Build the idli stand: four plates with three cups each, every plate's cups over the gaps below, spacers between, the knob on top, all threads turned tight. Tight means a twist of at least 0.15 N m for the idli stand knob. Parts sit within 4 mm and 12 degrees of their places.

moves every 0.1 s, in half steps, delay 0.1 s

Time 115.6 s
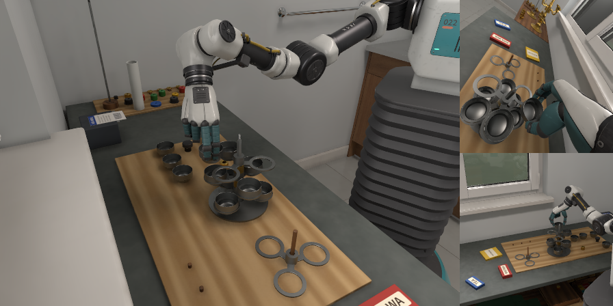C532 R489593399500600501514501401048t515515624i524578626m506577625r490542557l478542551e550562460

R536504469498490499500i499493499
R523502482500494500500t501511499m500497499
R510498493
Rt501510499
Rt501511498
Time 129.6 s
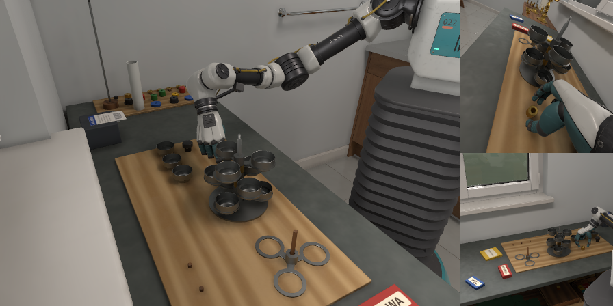C532 R495626441521598501505500400040t515519625i524573626m506574625r490540566l479539560e550581504

R503506500t500499500m500501500r500500501
hold
hold
Rt500506500i500494500m500494500
Rt500503500i500498500m500499500r500500499
Rt501514497i499493498m500494498r500500498l500500498
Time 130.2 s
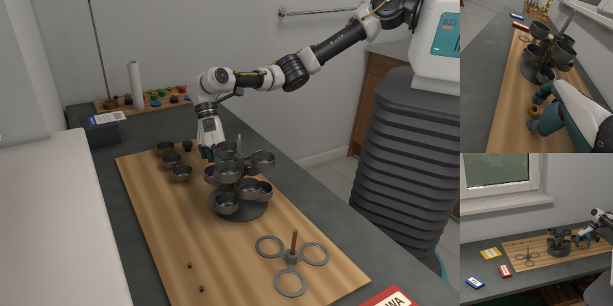C532 R495629441521598501505500400038t515521624i524573626m506573625r490540567l479539560e550582503

Rt500504500i500494500m500495500r500500499l500499500
Ri500496501m500496501l500500501
Rt500494501i501498501m500497501r500500501l500500501
Rt500499500i500498500
Rt501514497i499492498m500493498r500500499l500500499
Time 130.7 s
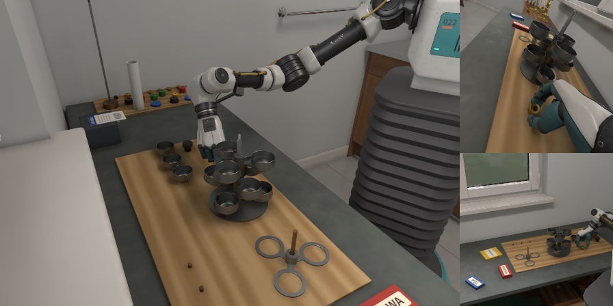C532 R495629441521598501505500400025t515527624i524566626m506567625r490540566l479539560e550582503

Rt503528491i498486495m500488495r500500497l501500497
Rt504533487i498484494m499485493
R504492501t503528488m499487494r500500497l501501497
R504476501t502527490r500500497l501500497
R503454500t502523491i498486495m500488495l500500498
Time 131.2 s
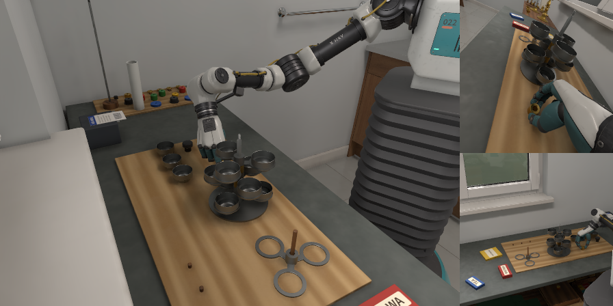C532 R495629441521598501505500400016t516532623i524563625m506563624r490540563l479539557e550582503

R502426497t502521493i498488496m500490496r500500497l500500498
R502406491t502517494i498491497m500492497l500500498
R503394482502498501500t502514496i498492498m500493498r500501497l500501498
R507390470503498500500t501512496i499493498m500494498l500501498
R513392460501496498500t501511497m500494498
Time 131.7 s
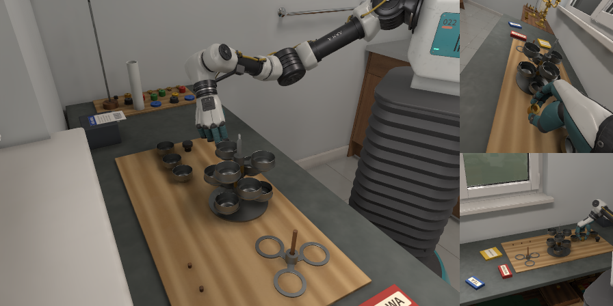C532 R495610439521598501506500400017t515531624i524563625m506564625r490540559l479540553e547577504

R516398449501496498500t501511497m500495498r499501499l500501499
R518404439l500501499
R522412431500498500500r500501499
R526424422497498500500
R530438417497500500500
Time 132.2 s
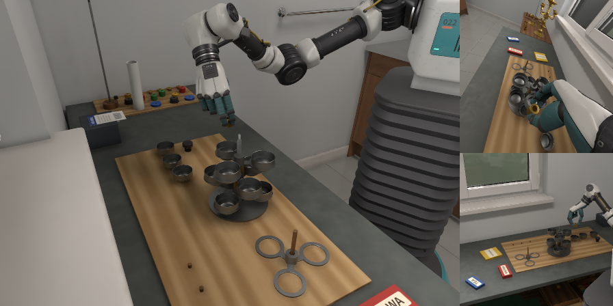C532 R498585425521598503508501400017t515531624i524563625m506563624r490541557l478542551e544570486

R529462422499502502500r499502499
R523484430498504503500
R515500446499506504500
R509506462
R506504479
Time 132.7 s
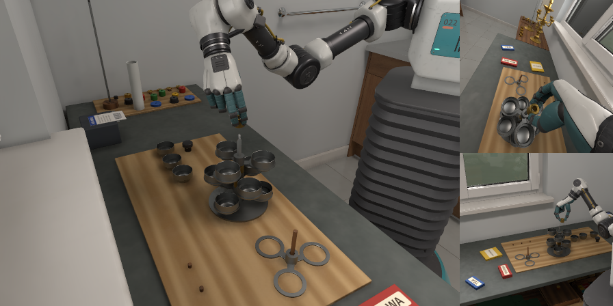C532 R504577405520598501506500400017t515531624i524563625m506563624r489543556l478542551e548567468

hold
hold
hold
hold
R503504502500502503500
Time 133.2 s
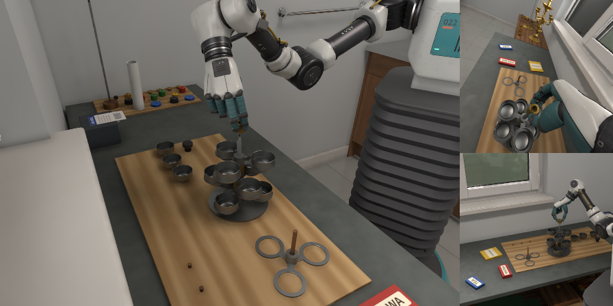C532 R504578402519598501505500400017t515531624i524563625m506563624r489543556l478542551e549567465

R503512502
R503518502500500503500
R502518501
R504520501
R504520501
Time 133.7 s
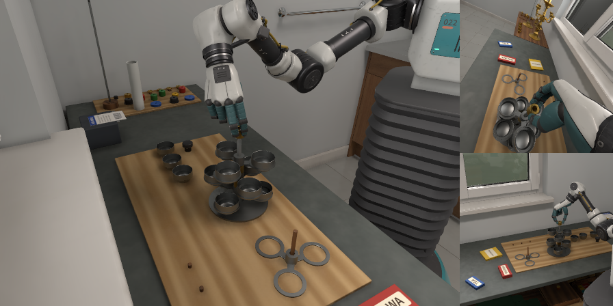C532 R504582403518598501505500400017t515531624i524563625m506563624r489543556l478542551e550569466

R503524500
R503530500
R504530501
R503524502
R503520502
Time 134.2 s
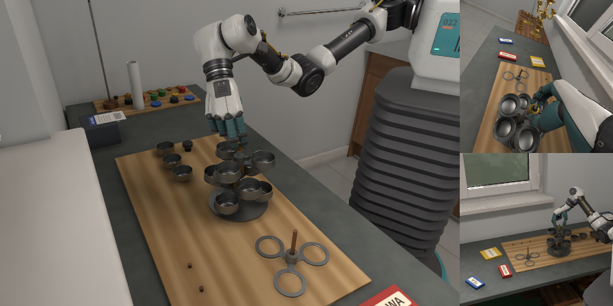C532 R504590402518598501505500400017t515531624i524563625m506563624r489543556l478542551e552573468

R504514501t502512497i498492498m500497499
R504506501
hold
hold
Rt501508497i499494498m500498499
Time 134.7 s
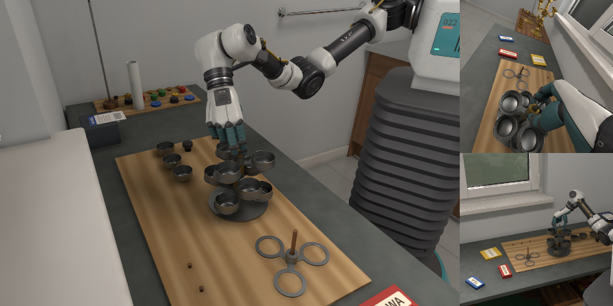C532 R504594403518598501505500400017t515531624i524563625m506563624r489543556l478542551e552575469

Rt500503499i500498499m500499499
R503494500t500499500i500501500m500501500
R503490500t500497500i500503500m500503500
R503474502t500495500i500505500m500505500
R502458501t500489500i500511500m500511501r500498504l501498502
